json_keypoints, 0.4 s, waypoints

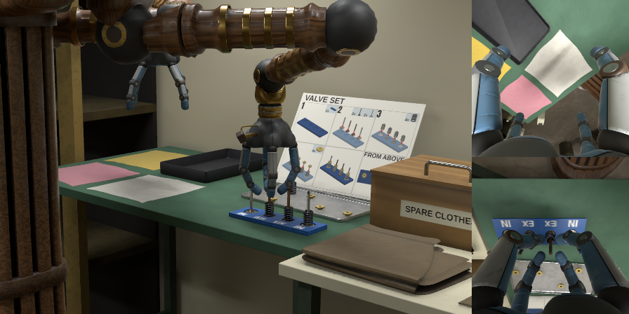R 501 -292 925, 0 0 -100, 71 70 0, 38, tips 0 -29 179, 29 0 179, 0 29 179, -29 0 179. L 586 199 1094, 0 0 -100, 0 -100 0, 195, tips 0 110 179, 110 0 179, 0 -110 179, -110 0 179. Base. Camera -951 -1441 1377, 74 64 -20, 66 -75 0
{"right": {"points": [501.1, -291.0, 1045.4, 480.6, -311.8, 925.5, 521.6, -271.3, 925.4], "thumb": [0.0, -28.6, 178.7], "index": [28.7, 0.4, 179.4], "middle": [0.0, 28.7, 179.1], "ring": [-28.8, -0.2, 178.8]}, "left": {"points": [586.3, 199.4, 1214.4, 585.9, 91.3, 1094.7, 586.9, 306.7, 1094.1], "thumb": [0.0, 109.7, 178.9], "index": [109.8, 0.0, 178.8], "middle": [0.0, -109.8, 178.8], "ring": [-109.8, 0.0, 178.8]}, "base": [0.0, 0.0, 0.000]}

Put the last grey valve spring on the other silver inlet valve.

{"right": {"points": [511.8, -286.1, 1091.1, 491.2, -307.1, 971.2, 531.8, -266.3, 970.9], "thumb": [0.0, -28.2, 178.8], "index": [28.8, 0.4, 179.4], "middle": [0.0, 29.2, 178.8], "ring": [-28.1, -0.2, 178.0]}, "left": {"points": [587.4, 199.0, 1214.1, 587.1, 91.4, 1094.0, 587.2, 306.8, 1094.2]}, "base": [-0.4, -0.3, 0.000]}
